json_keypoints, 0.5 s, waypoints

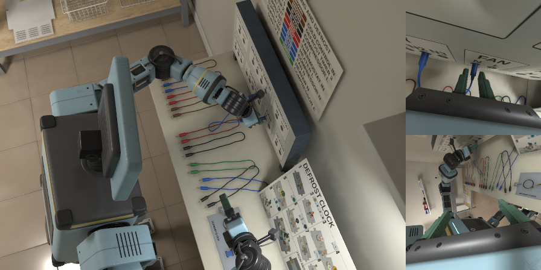R 407 -232 388, 2 84 -55, 23 -54 -81, 110. L 660 152 126, 53 -1 -85, 1 -100 2, 23. Base. Camera 257 -527 1623, 10 41 -91, 96 -29 -2
{"right": {"points": [404.8, -332.3, 453.3, 391.9, -197.1, 440.5, 421.8, -266.7, 334.8]}, "left": {"points": [596.7, 153.1, 227.6, 659.9, 130.5, 125.8, 659.6, 173.7, 125.2]}, "base": [0.0, 0.0, 0.000]}

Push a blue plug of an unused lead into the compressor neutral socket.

{"right": {"points": [404.5, -332.3, 453.4, 391.6, -197.1, 440.5, 421.6, -266.7, 334.9]}, "left": {"points": [546.2, 206.9, 238.2, 599.3, 165.3, 136.6, 612.8, 206.4, 136.0]}, "base": [0.2, 0.0, 0.000]}
